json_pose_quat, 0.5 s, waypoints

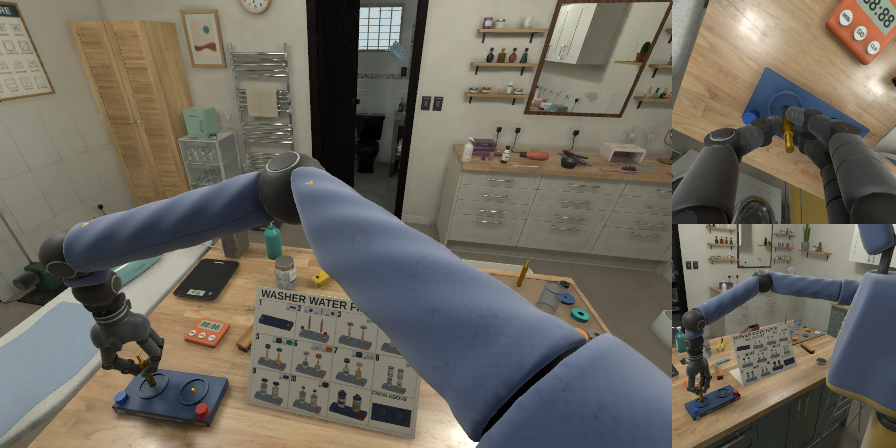R 716 321 110, 0 -1 -100, 7 -100 1, 1, tips 0 -13 176, 15 12 178, -15 10 177. Base. Camera 145 -23 796, 83 -22 -51, -25 -97 0
{"arm": {"position": [0.716, 0.321, 0.110], "rotation": [0.004, 0.999, 0.034, 0.002], "gripper": 0.001, "thumb": [0.000, -0.013, 0.176], "index": [0.015, 0.012, 0.178], "middle": [-0.015, 0.010, 0.177]}, "base": [0.000, 0.000, 0.000]}

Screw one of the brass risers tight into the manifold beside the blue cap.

{"arm": {"position": [0.720, 0.318, 0.109], "rotation": [-0.003, 0.888, -0.460, 0.001], "gripper": 0.000, "thumb": [0.000, -0.006, 0.173], "index": [0.015, 0.007, 0.176], "middle": [-0.015, 0.007, 0.176]}}
